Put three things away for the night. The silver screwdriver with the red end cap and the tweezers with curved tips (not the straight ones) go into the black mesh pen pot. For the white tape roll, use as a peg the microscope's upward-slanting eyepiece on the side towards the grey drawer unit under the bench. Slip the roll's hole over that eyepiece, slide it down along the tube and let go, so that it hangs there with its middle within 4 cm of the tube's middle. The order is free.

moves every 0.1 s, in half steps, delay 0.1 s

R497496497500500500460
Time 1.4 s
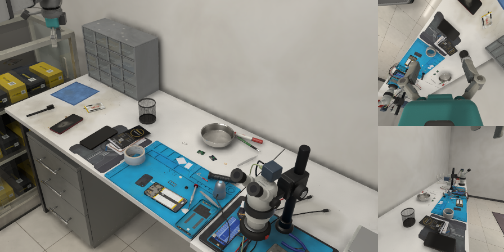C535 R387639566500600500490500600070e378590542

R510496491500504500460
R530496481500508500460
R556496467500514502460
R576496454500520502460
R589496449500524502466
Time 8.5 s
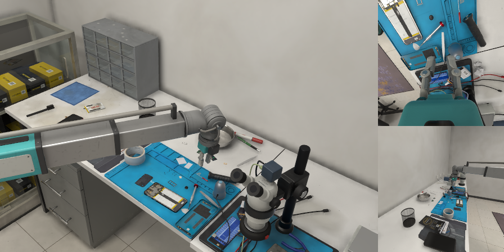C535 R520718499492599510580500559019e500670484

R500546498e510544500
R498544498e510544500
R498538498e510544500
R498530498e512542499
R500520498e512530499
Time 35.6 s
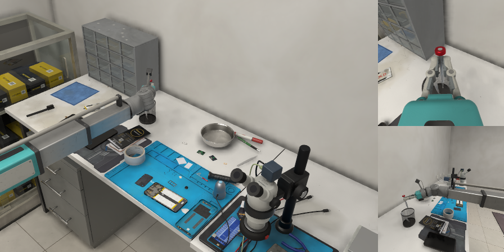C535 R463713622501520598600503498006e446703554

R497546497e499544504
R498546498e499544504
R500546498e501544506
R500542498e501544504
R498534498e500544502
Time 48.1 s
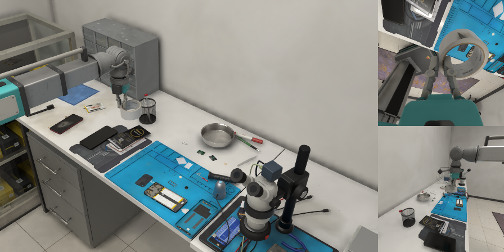C535 R444692548500600503598501479007e428642525

R522490442531490501500
R526488436534490498500
R530484434534492494500
R535480430533494490500
R539476428534496488500
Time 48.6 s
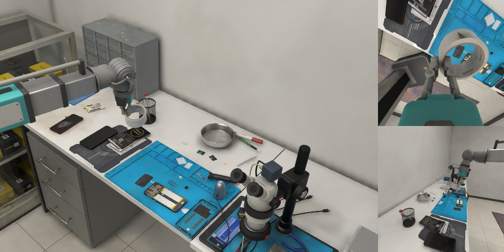C535 R451689532500595532599504488007e432642497

R544472424533500484500
R550470421530502481500
R553468420528504479500
R556468422526506480500
R556468422522508479500
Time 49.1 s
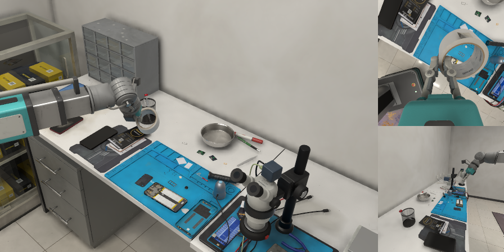C535 R465682511515580558599492486007e436642468

R557468419520508479500
R557468419519510477500
R558466421517512478500
R558468421515512478500
R557468419511514477500
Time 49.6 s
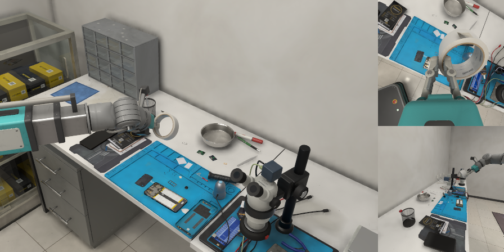C535 R481674490535564569594476475007e440642447

R553468420511514477500
R550466421510514479500
R552464420508516480500
R555466418507516478500
R557466417506516480500
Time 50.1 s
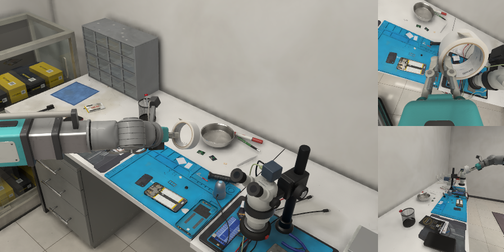C535 R497667468555548568583461460007e445642430

R555470416504518483500
R552478412504518489500
R547488409501516496500
R547494409500514498500
R544494414500514500500
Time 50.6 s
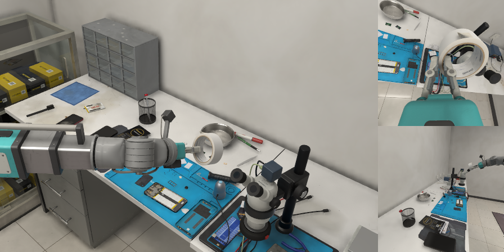C535 R512663444569540560572454448007e452642413

R534494435500512500500
R521494456500508500500
R508494480
hold
R498494498500502498500
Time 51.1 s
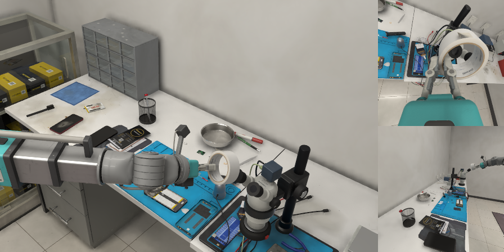C535 R519663432573541555568454443007e456642407

hold
hold
R500492498
hold
hold
R498492498
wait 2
R502496502498500502500
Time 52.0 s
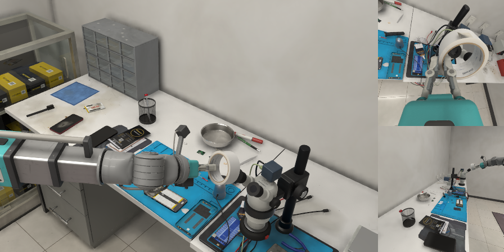C535 R519663432574540554567454442007e456642407

R508502506497500507500
R513508511494500510500
R515512513492500512500
R517516512492500512500
R517518512491500512500
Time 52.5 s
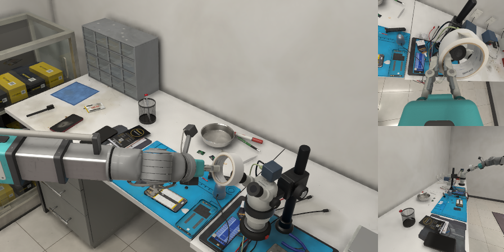C535 R523667435570549552571457444007e462642410

R517518512489500513500
R515516511489500515500
R514516509489500515500
R514518509489500515500
R514520509488500517500
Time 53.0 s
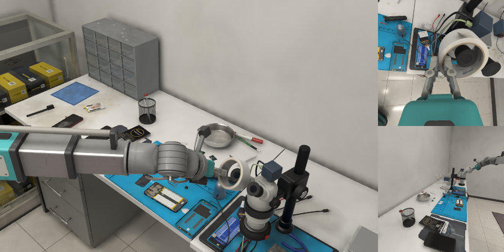C535 R528674439563563546577461449007e471642416

R514522509488500517500
R514520509488500517500
R514516509488500517500
R512508506491500512500
R507504503494498508500
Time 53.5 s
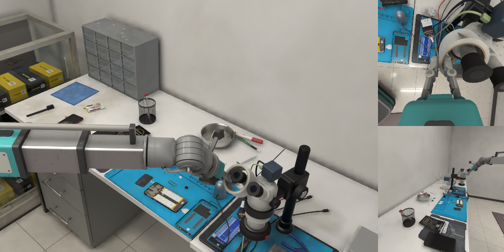C535 R532680441552576538582468452007e480642421

R500498500497498505500
hold
R500494500500500502500
hold
hold
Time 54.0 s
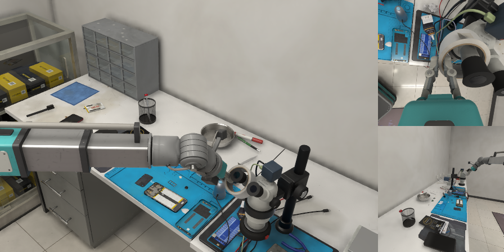C535 R532681441551578537582468453007e481642422

R498494500500498502510
R498494500500498502509
hold
hold
R497490497502500498500
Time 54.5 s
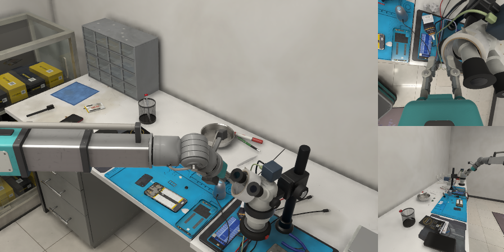C535 R532681442550578537583469454016e482642422

R490484492505500493500
R480476486509500488500
R468464479514500482500
R461456472517500478500
R458452469518500473500
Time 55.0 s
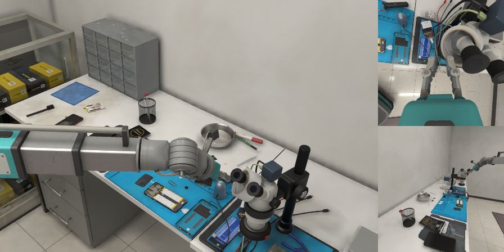C535 R527676438559567544579463450016e471642415

R458448471520500473529
R460448470519500475500
R465452471517500476500
R472460478514500482500
R480470486509500488500
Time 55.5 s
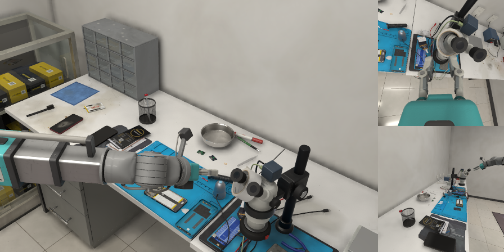C535 R517665430572545553570456444034e456642406

R490482492
R497490497502500498500
hold
hold
hold
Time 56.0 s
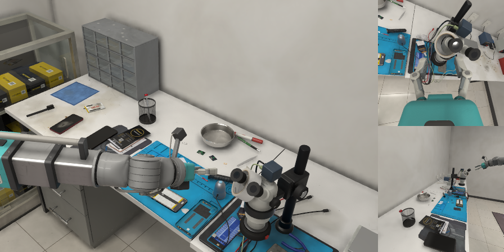C535 R516664430573542554569455443045e454642405

hold
hold
hold
hold
hold
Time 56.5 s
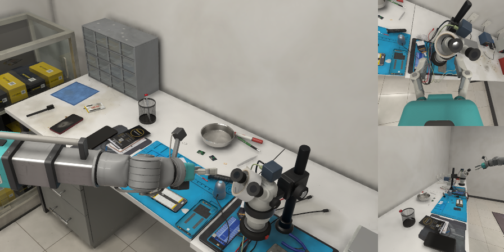C535 R516664430573542554569455443045e454642405

hold
hold
hold
hold
hold
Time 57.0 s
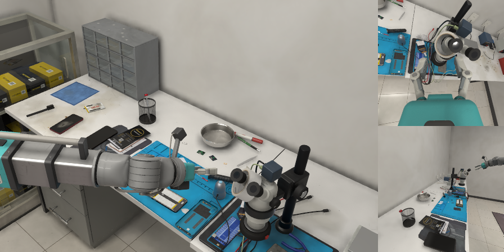C535 R516664430573542554569455443045e454642405

done
